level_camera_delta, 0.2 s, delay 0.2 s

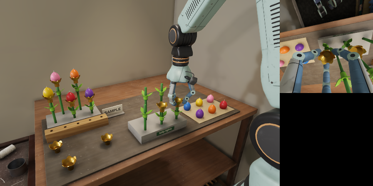R 146 321 631, 1 100 0, -98 1 20, 32, tips 0 -24 146, 21 12 146, -21 12 146. Base. Camera 452, -1 41 91, 100 2 0

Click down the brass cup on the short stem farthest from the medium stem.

R500500500500497500484t500508497i490494496m510494496
